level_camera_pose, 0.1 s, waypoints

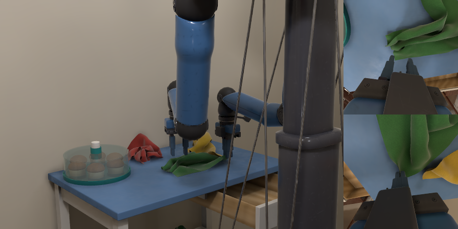R 202 547 1874, 1 100 0, -56 1 83, 2. L 13 499 1761, -1 100 2, 98 0 20, 36. Base. Camera 1401, -1 20 98, 100 3 0
R550637719501600500444501583002 L503625690499600502598500520036 B500500500

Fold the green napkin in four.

R550637719500600499443501582000 L503626689499600502600501497036
